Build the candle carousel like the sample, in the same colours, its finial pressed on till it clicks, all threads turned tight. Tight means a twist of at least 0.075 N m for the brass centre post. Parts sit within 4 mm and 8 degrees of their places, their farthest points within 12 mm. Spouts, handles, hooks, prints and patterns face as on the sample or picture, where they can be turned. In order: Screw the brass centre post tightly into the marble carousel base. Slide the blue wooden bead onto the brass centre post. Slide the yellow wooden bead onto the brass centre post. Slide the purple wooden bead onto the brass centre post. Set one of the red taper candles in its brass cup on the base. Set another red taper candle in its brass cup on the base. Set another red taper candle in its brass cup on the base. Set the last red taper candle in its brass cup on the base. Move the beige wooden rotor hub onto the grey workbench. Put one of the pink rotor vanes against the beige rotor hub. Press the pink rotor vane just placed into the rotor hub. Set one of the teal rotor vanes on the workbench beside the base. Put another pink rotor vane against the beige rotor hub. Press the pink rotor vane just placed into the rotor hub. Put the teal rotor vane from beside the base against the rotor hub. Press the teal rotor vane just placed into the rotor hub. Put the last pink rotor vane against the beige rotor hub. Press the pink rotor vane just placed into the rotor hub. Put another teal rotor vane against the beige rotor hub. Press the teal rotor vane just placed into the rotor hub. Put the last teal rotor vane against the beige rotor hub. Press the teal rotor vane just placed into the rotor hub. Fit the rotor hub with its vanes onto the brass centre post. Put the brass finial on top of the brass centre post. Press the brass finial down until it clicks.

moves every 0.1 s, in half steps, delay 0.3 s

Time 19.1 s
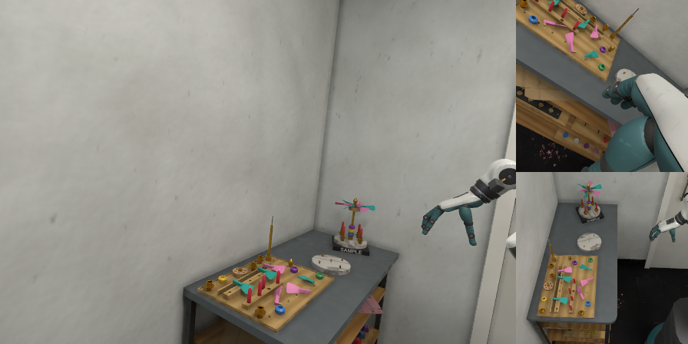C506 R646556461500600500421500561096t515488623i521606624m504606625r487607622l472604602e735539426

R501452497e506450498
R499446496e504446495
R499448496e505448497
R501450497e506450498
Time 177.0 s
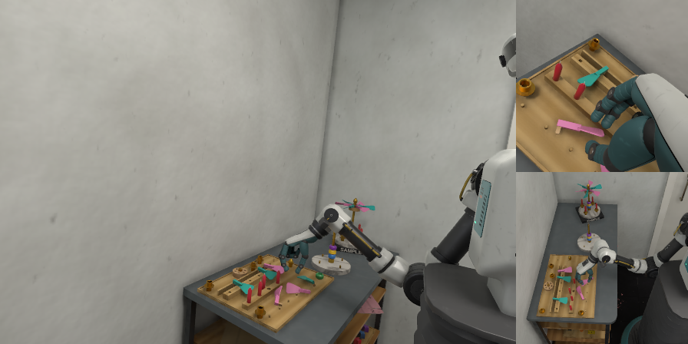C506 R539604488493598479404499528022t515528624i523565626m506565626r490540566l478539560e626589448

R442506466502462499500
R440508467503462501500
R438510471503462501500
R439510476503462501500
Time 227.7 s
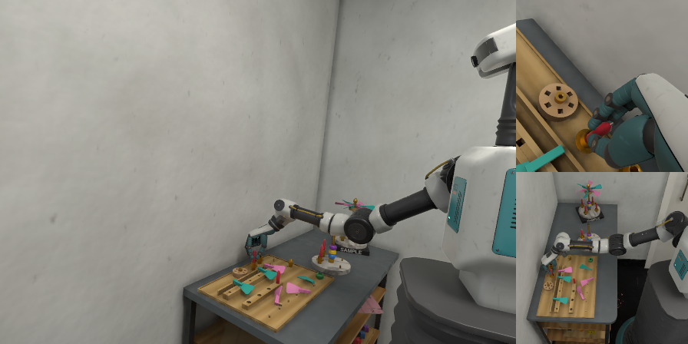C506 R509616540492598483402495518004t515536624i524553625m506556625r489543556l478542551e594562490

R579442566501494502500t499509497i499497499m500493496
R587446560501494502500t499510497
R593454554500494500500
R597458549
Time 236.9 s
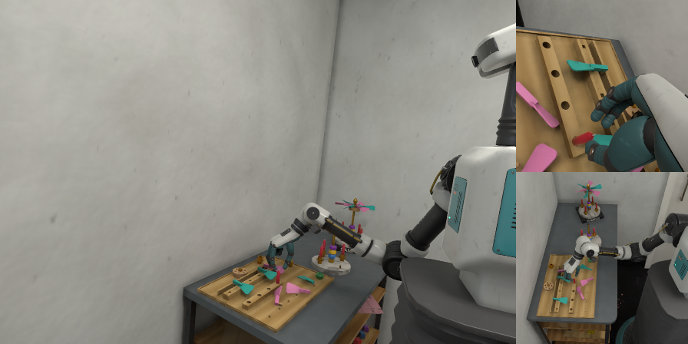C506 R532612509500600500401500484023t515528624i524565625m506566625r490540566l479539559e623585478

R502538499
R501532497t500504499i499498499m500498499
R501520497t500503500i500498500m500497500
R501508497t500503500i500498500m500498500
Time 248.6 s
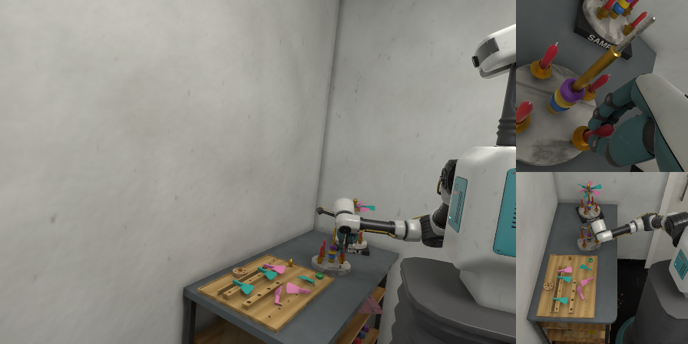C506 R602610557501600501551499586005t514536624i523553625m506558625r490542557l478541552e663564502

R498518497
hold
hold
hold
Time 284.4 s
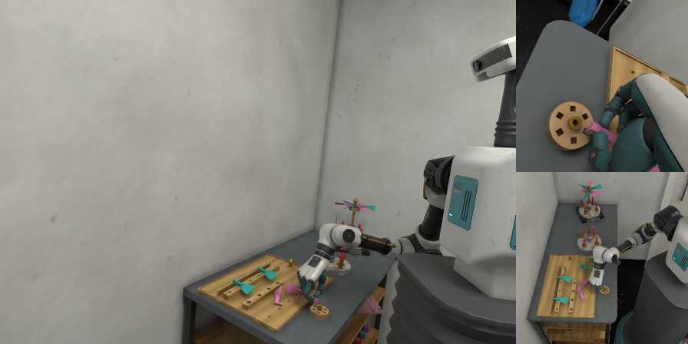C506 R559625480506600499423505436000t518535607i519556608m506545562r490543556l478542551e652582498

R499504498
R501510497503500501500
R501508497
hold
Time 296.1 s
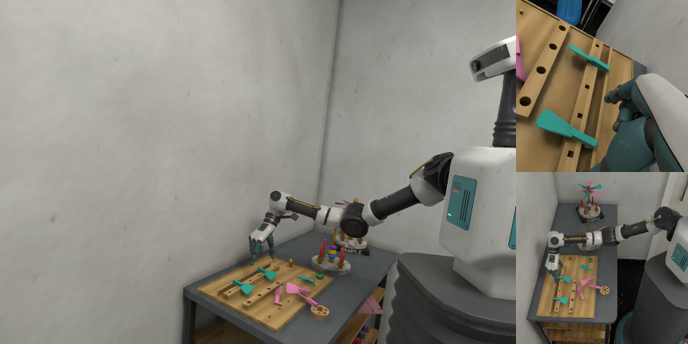C506 R517615528507600493429500430070t515488623i515601625m506544575r490540566l478539559e595563508

R500498500506498506500t500514501
R498500501507498507500t500509497
R498504501507500507500t501510490i500493489
R498504501506500506500t501512483i501489482
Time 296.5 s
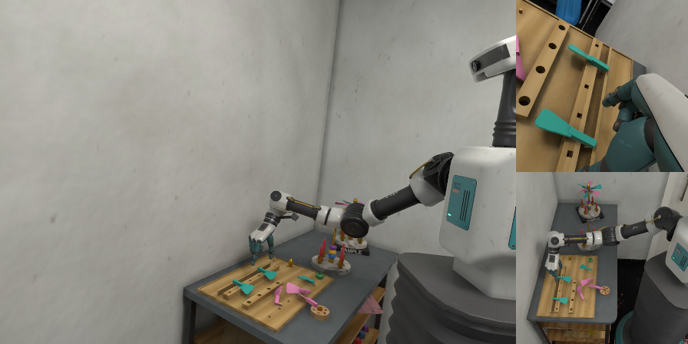C506 R517615529506600494429500430053t515500624i515592627m506544574r490540566l478539559e596563508

R500504500506500506500i501490484
Rt500510491i501491491
R502500499t501510497i501490498
Rt501510499i501493500
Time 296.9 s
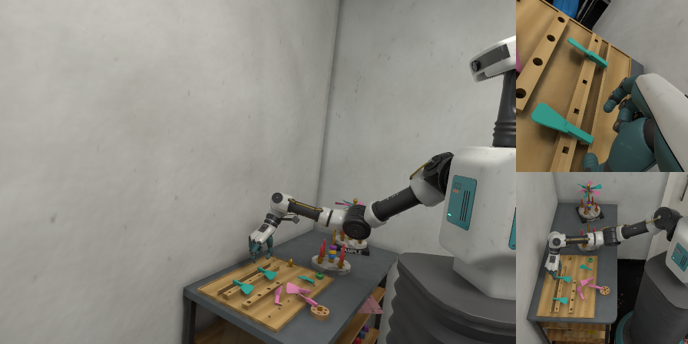C506 R516617529501600499429500429033t517514612i516580613m506544574r490540566l478539559e597564508

Rt500502500i500495500
Rt500499500i501496500
Rt500498500i500497500
Rt500502500
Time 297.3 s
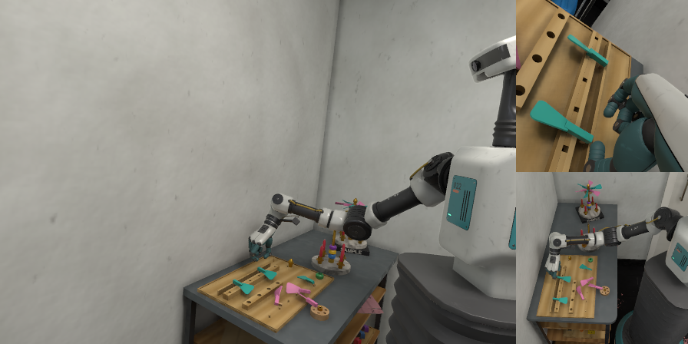C506 R516617530500600500429500429017t517525607i517570608m506544574r490540566l478539559e598565507

hold
Rt500502499i500497499m500500499r500500499
Rt500502500i500499500m500500501r499500500
R503504498t500501499i500498499m500500499
R502516496t501501500i500501500m500500501r500500501
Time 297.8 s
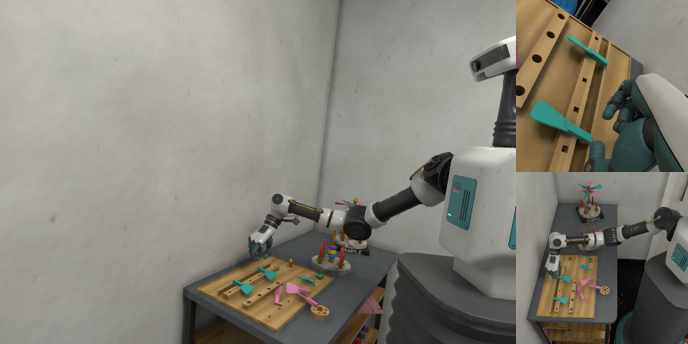C506 R516617530500600500429500429016t517525607i517567608m506544574r490540566l478539559e598565507

R502530496
R502538496500498500500t500503500i500499500
R503534498t500501500m500500499r500500499
R502522496t500502500i500498500m500500499r499500500
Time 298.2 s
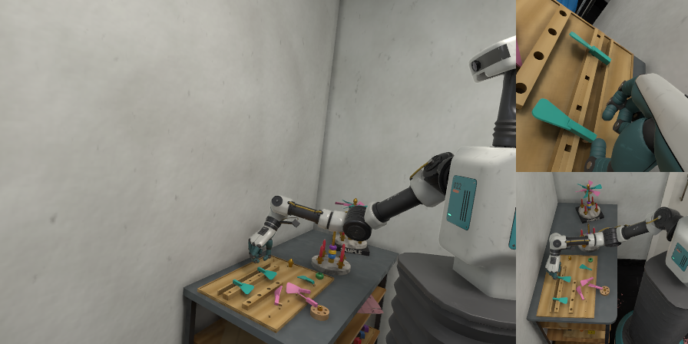C506 R516620530500600500429500429013t517527606i517566608m506543574r490540566l478539559e598565507

R502508496r500500499
Rm500500501r500500501
Rt500501499i500498499m500500501r501500500
Rt500502500i500498500
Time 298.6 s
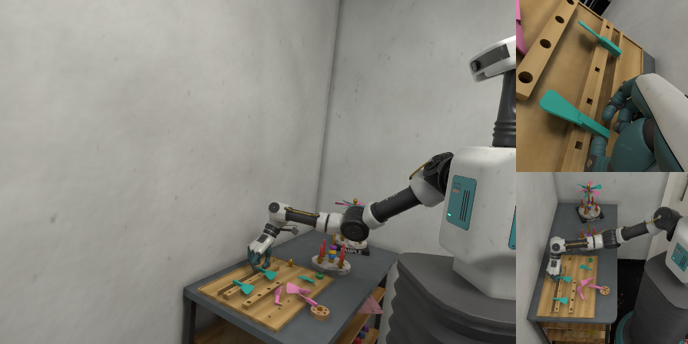C506 R516627529500600499430500429011t517528606i518565608m506543573r490540566l478539559e595565505

R502496499t500504500i501495500
hold
Rt500504500i501495500r499500500
Ri500495500
Ri500495500
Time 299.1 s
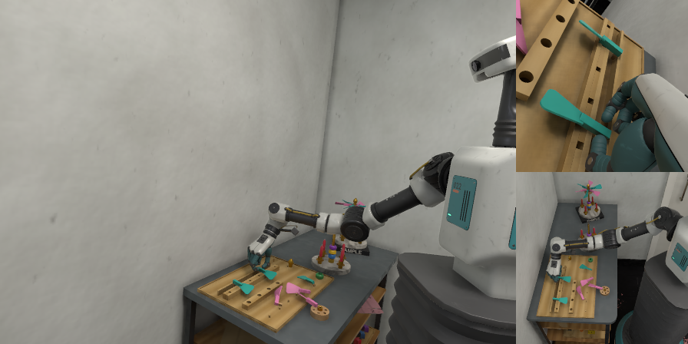C506 R516627529500600499430500429007t518531606i518563608m506543574r491540566l478539559e595565505

Rt500497500i500495500
Rt500499499i500499499
Rt501503498i501498498m500500497r500500497l501500498
hold
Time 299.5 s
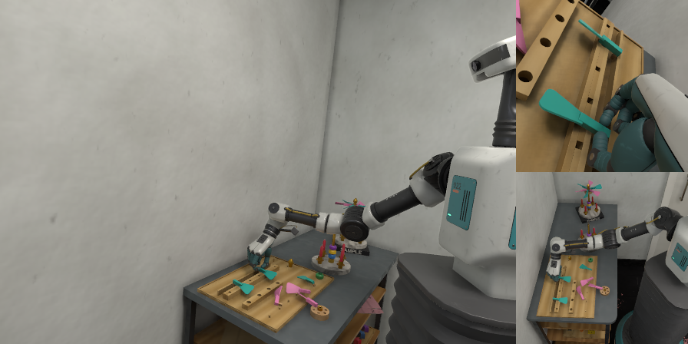C506 R515627529500600499430500429001t517534606i518557608m506543574r490540566l478539559e595565504

Rt500505499i500498499m500500497l501500497
Ri500497499m500500497r500500497
Ri500496499m500500497l500500498
Rm500500497r500500497l500500498
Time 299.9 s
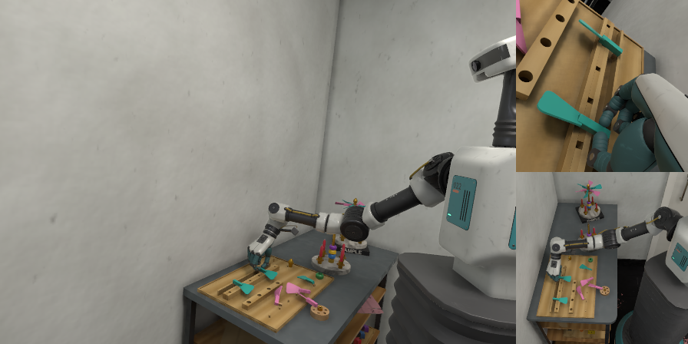C506 R516627529500600499430500429000t518534605i519556607m506543572r490540564l479539558e595565505

Rm500500497r500500497l500501498
R503494498
R503490498i501496498m500500497r500501498l500501498
R503484498
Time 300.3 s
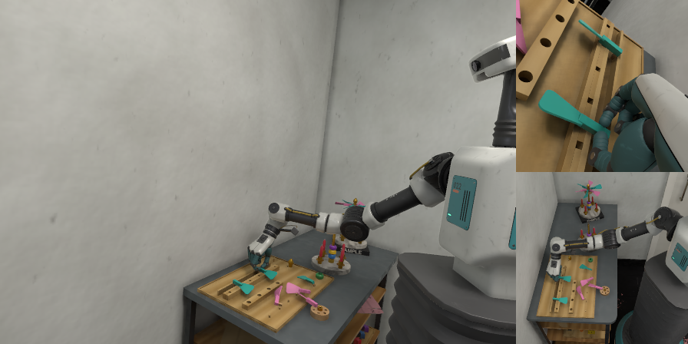C506 R516627529500600499430500429000t517535606i519556608m506543569r490540561l479539555e595565505

R502478496
R502474496m500501499r500501499l500501499
R502474496
R502476496
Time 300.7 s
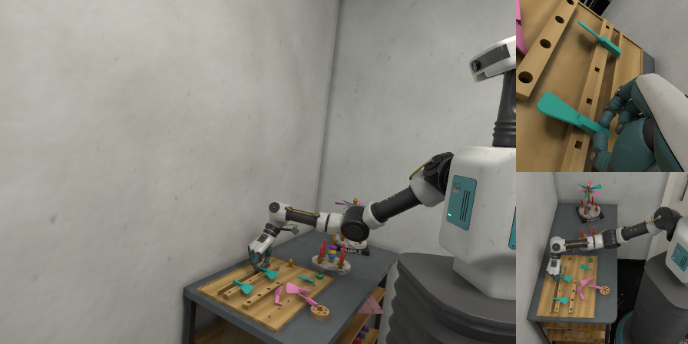C506 R516626530500600500430500429000t517535606i519556608m506544565r490540559l478541553e595565505

R502480496
R503486498r500501500
R502490499
hold
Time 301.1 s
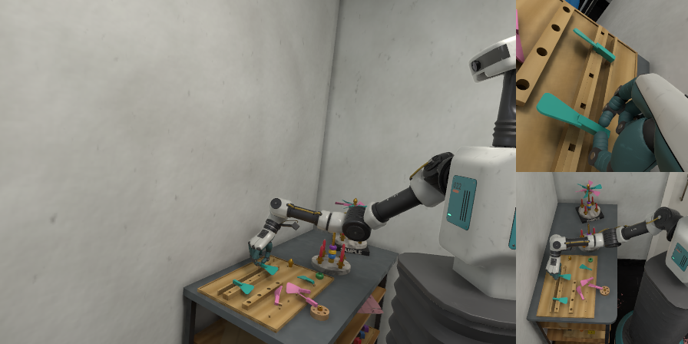C506 R516622529500600500430500429000t517535606i519556608m506544564r490541558l478542552e597565506

hold
hold
R508490490t501504498i501495497
R516484480500502500500t501505498i501494497m500500499r500501499
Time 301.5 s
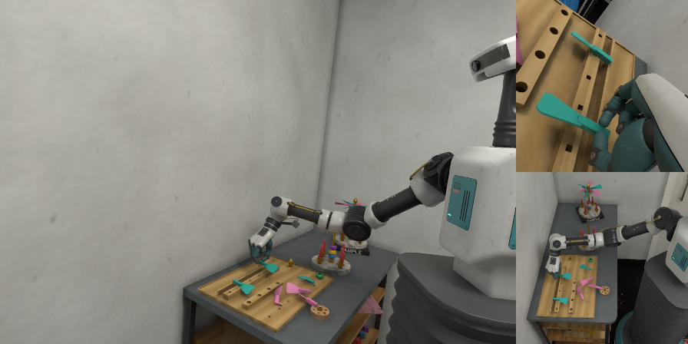C506 R516620530500600500430500429000t517535606i519556608m506544564r490542558l478542552e597565507

R530478466500504500500i501494496
R544474450498504501500t501506497i501493496l500500499
R558472436498506501500r499501499
R565472424498506501500
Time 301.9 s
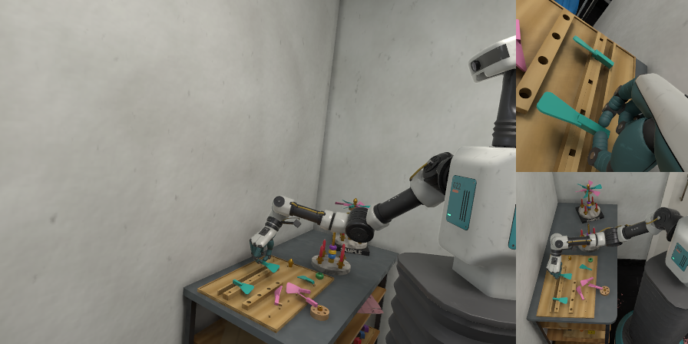C506 R517619527500600500429500429000t518535606i519555608m506544564r490542557l478542552e600567507

R570476416497506499500
R569480415496506501500
R570486414496508501500
R569490415497506499500
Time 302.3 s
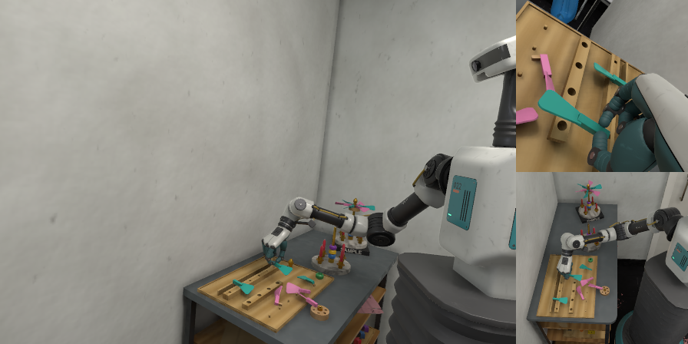C506 R529614514500600499426499432000t518535606i519555608m507544563r490543556l478542551e620571512

R569492415497506499500
R569494415497506499500
R569498415497506499500
R565502417497506499500
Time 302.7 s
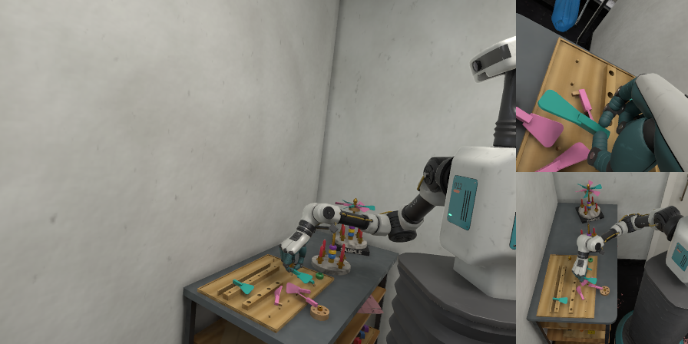C506 R544611496500600498423498436000t518535606i519555608m507544563r489543556l478542551e639568517

R563510421497506499500
R555516431497506499500
R540520448497504499500
R528520463499504498500
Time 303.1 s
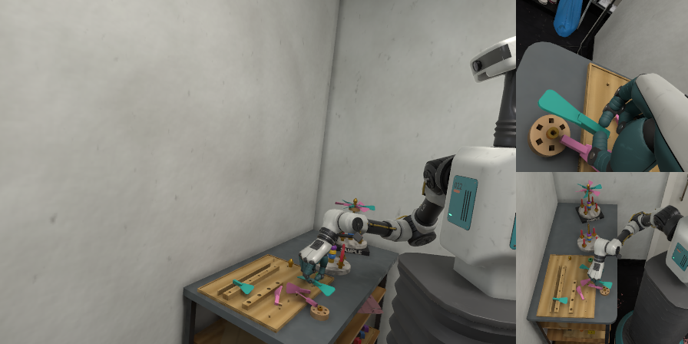C506 R559612479499600496420497440000t518535606i519555608m507544563r489543556l478542551e653568514

R513516480
R503512491
hold
hold
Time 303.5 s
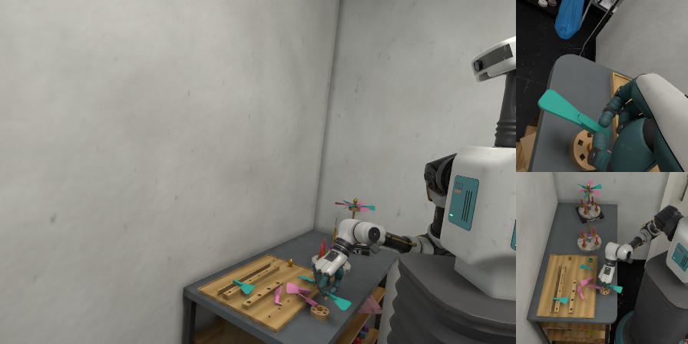C506 R568616469499600494418496443000t518535606i519555608m507544563r489543556l478542551e664578497

hold
hold
hold
hold
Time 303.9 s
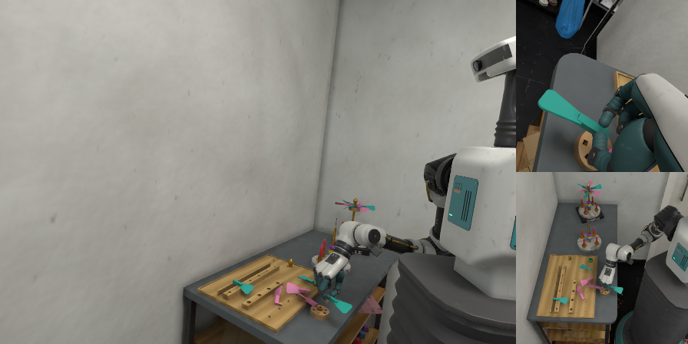C506 R568617469500600495418497443000t518535606i519555608m507544563r489543556l478542551e665580494

R494500499
hold
hold
R498498497
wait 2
R496504498504498495500
R494510499508498490500
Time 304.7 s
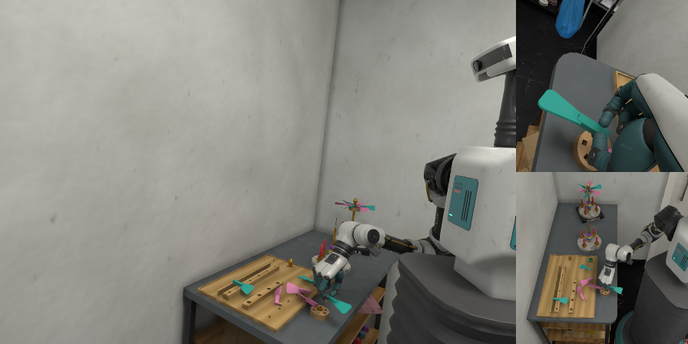C506 R567617469500600494418497443000t518535606i519555608m507544563r489543556l478542551e664580493

R493518497515496483500
R492524495519496478500
R494524494514496481500
R497520495510498489500
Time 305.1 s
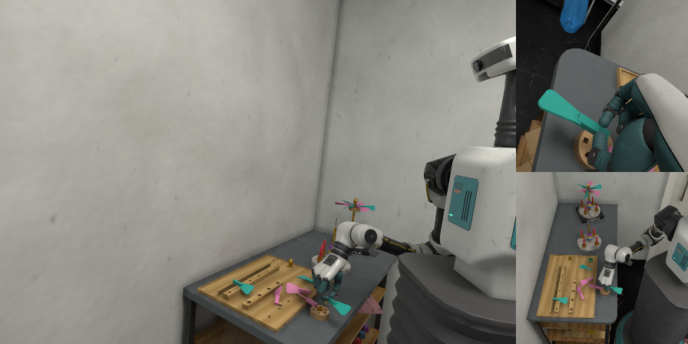C506 R567619469504600499419503442000t518535606i519555608m507544563r489543556l478542551e662583489

R500514500
R500508500502500499500
hold
hold
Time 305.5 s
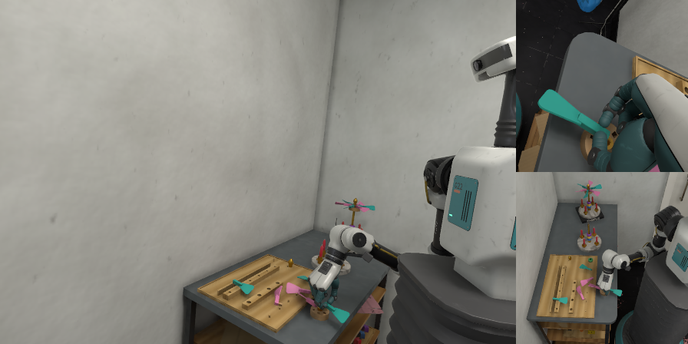C506 R567624469515599508421517441000t518535606i519555608m507544563r489543556l478542551e653592473

hold
R494500494
R491502494t499506498m500501499
R494506494
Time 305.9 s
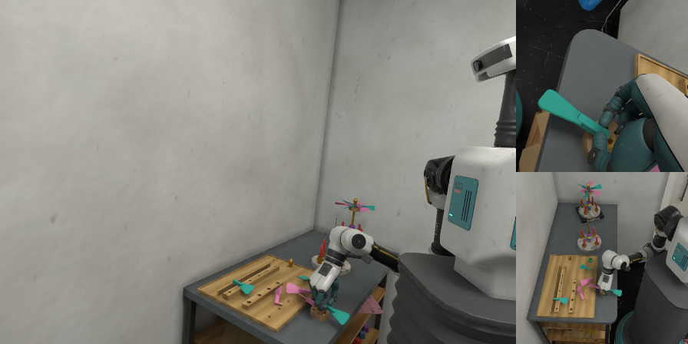C506 R567625469515598508421517441000t518535606i519555608m507544563r489543556l478542551e653592472

R498508497
hold
hold
R499498498498500501500
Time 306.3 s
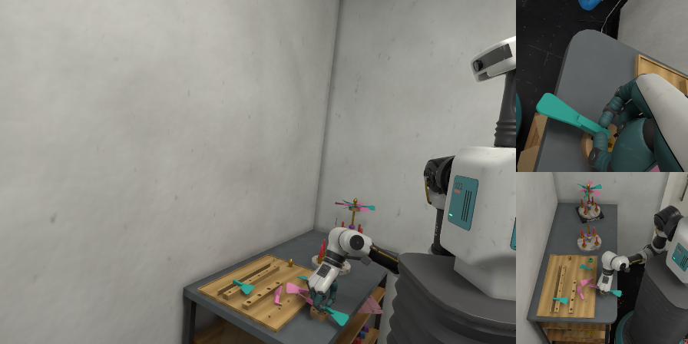C506 R566626468515598508421517441001t517534607i519555608m506545563r489543556l478542551e652592470

R499494498496500505500
R499492498492500513500
R500490500485502521500t501504498i501496497m500500501l501500500
R502492503483502528500i500497498m500499502r500499501l501500501
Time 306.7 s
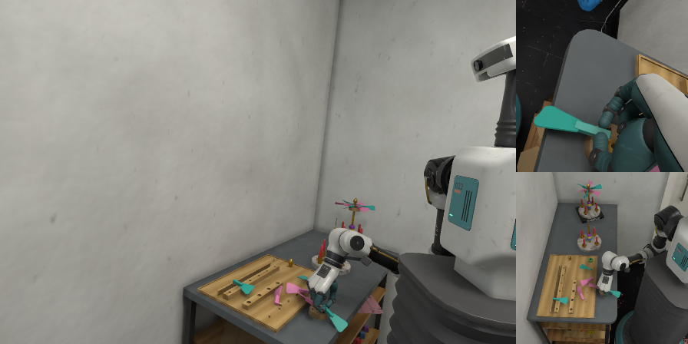C506 R566626468514599507421516441001t517534607i519555608m506545562r489543556l478542551e652592470

R502494503481502529500i500496497l501499502
R503494501481502529500t501505498i501495498
R502496499481502529500i501495497l501500500
R500496500482502531500t501506497i501494497m500500499r500500499l500501499
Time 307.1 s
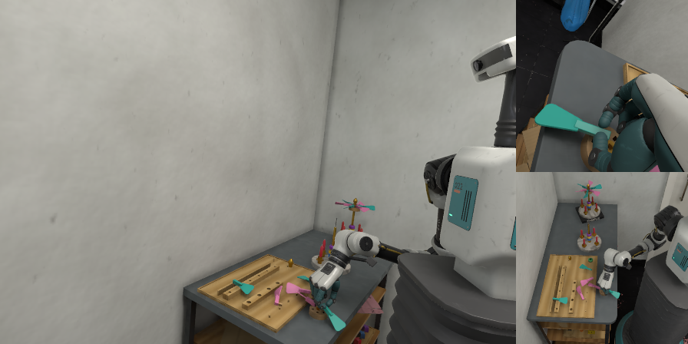C506 R566625469499600497419497441001t517534607i519555608m506545564r489543557l478542551e662586483

R499496503482502531500t501507497
R501498502479500530500m500501499r500501499
R499498503481500529500r500501499l500500499
R497498502486502523500
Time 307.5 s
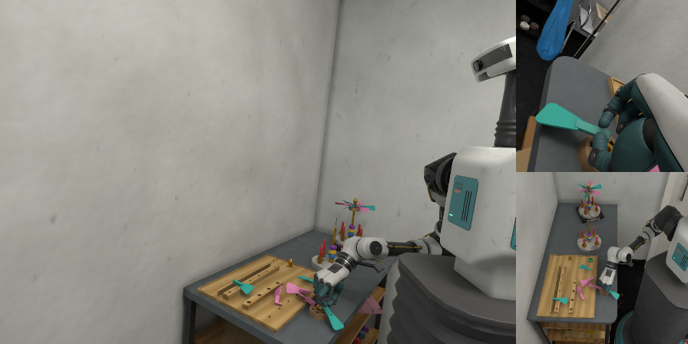C506 R566624469478596484422472444000t517534607i519555608m507544564r490542557l478542552e672575497

R497498499493502514500
R499498498496502505500
hold
hold
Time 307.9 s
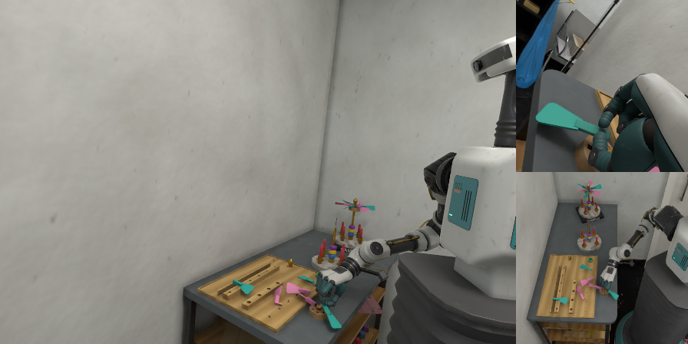C506 R565624469460588473429452449001t517534607i519555608m507545563r490543556l478542551e674565507

hold
R517504496
R531510496
R526512495
R507510496
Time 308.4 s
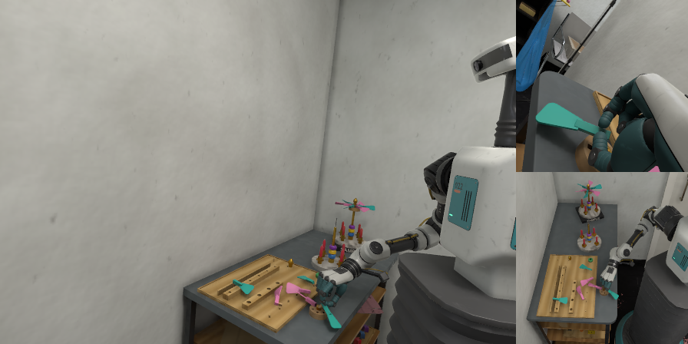C506 R566624469459587472429451450001t517534607i519555608m507545563r490543556l478542551e674564509

hold
hold
R498498497
hold
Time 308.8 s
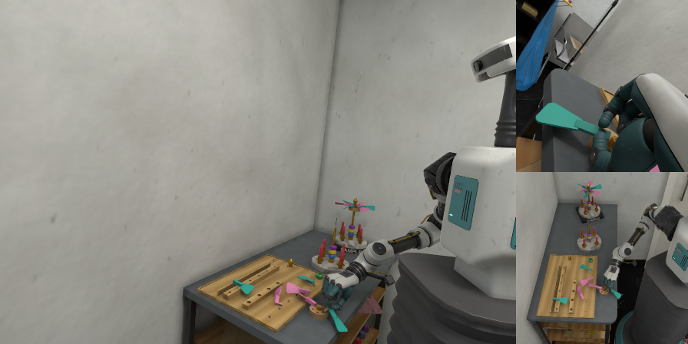C506 R571627469459587472429450450001t517534607i519555608m507545563r490543556l478542551e676561510

hold
R497494495499498496500
R494490494500498488500
R490490495500498478500
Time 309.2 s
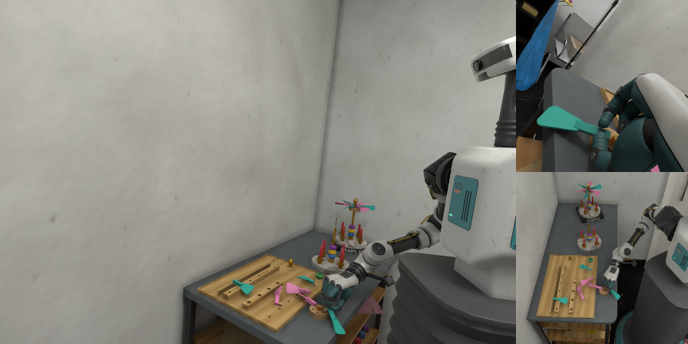C506 R570627469459587472429451450001t517534607i519555608m507545563r490543556l478542551e676561510

R488492496501500468500
R486492497502500463500
R484492498504500462500
R484494498503498460500t501508496
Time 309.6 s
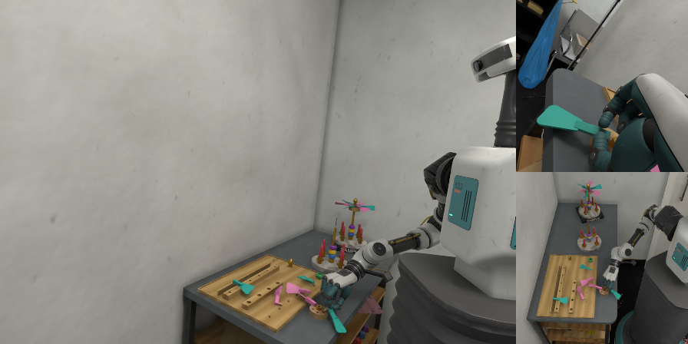C506 R570626469467590471426456449001t517534607i519555608m507545563r490543556l478542551e675563509

R486494497501498461500
R487496499501498461500
R487496499501498461500
R488496496501498461500
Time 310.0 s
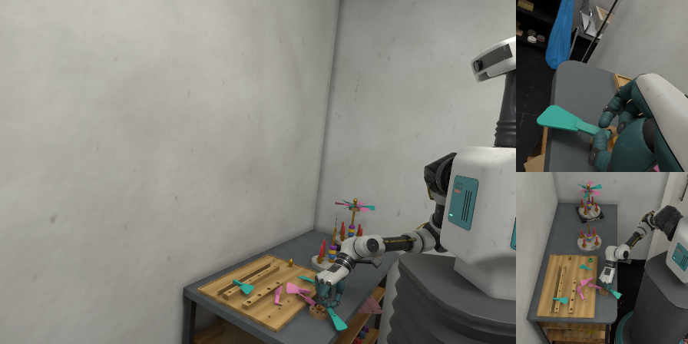C506 R568625469492596473417479448001t517534607i519555608m507545563r490543556l478542551e669570506

R488496496502498463500
R491496497502498470500
R493498497503498479500
R496498498
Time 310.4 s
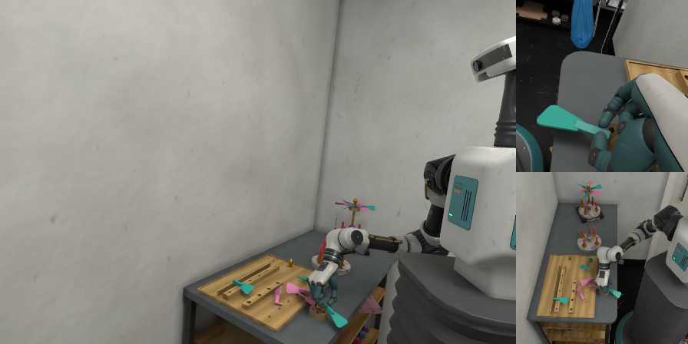C506 R567625469520594473415503447001t517534607i519555608m507545563r490543556l478542551e657579501

R499498498501500497500
hold
hold
hold
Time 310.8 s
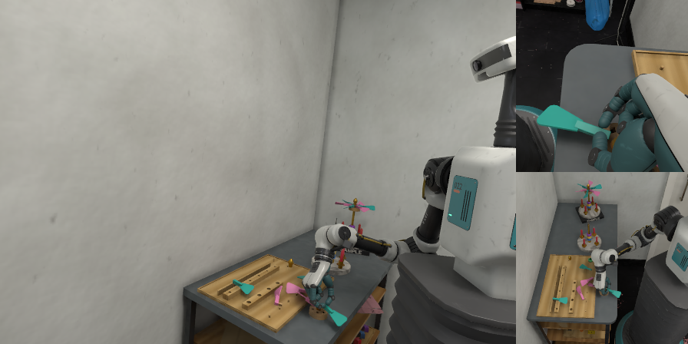C506 R566625469535590475417517446001t517534607i519555608m507545563r490543556l478542551e648584495

hold
R499500496
R500504493
R501508494
R501510497i501495498
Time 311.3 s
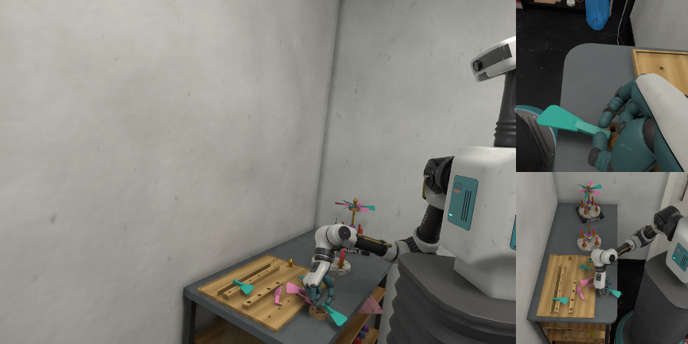C506 R566624469535590475417517447001t517534607i519555608m507545563r490543556l478542551e648584495

R499506498
hold
hold
R497496499
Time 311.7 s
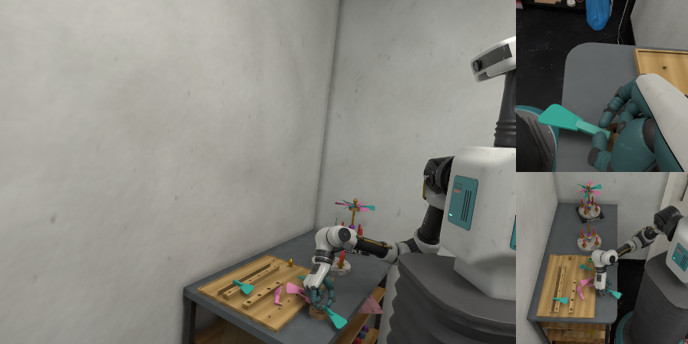C506 R567626468535590475417517446001t518534607i519555608m507545563r490543556l478542551e648585494

R499490498
R499482498t501506496i501495497m500500499
R499476498
R499478498
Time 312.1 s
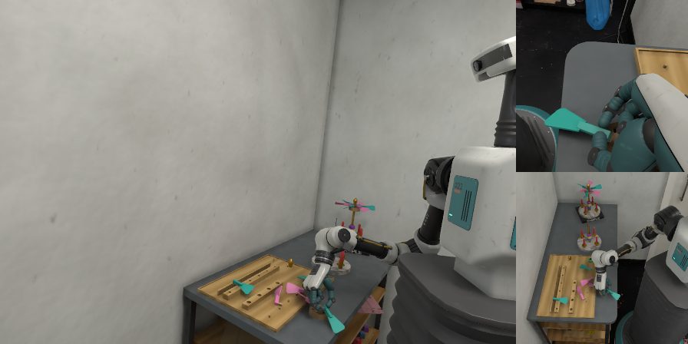C506 R567626468535590475417517447001t518535607i519555609m507545563r490543556l478542551e648585493

R499484498
hold
hold
hold
